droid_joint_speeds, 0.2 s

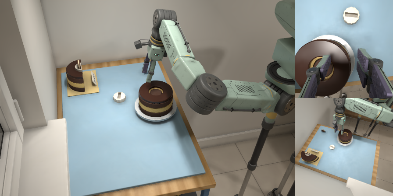R joints -20 111 75 106 -101 -97 101, 637 -276 160, 23 -2 -97, -16 -99 -2, 50. Torso joints 618. Base. Camera 877 737 943, -17 -73 -66, -97 23 0

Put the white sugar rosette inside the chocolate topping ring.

[0.24, 0.09, 0.32, -0.29, 0.54, 0.13, -0.33, 0.45, -0.006, 0.000, 0.000, 0.00]
